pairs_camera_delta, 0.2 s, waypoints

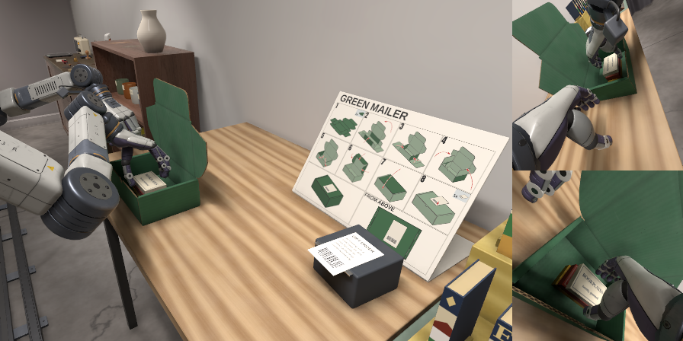R -289 17 938, 20 96 18, 81 -26 52, 69, tips 15 5 124, 21 89 126, 4 89 126, -12 89 122, -27 89 109. L -415 -84 1084, 7 92 39, -87 -14 47, 69, tips 15 -5 125, 21 -89 126, 4 -89 125, -13 -89 122, -27 -89 109. Base. Camera 1293, 0 -90 -44

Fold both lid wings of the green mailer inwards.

R: position x=+5 y=-35 z=-28 rotation rx=+1.5 ry=-0.4 rz=+0.9 grip=-1 thumb thumb_x=+0 thumb_y=+0 thumb_z=+0 index index_x=+0 index_y=+0 index_z=+0 middle middle_x=+0 middle_y=+0 middle_z=+0 ring ring_x=+0 ring_y=+0 ring_z=+0 little little_x=+0 little_y=+1 little_z=+0 | L: position x=+8 y=-12 z=+1 rotation rx=-7.0 ry=-6.3 rz=-3.1 grip=-8 thumb thumb_x=+0 thumb_y=-4 thumb_z=+0 index index_x=+0 index_y=+1 index_z=+0 middle middle_x=+0 middle_y=+1 middle_z=+0 ring ring_x=+0 ring_y=+4 ring_z=+0 little little_x=-1 little_y=+1 little_z=+0 | base forward=+0 left=+0 turn_left=+0.0
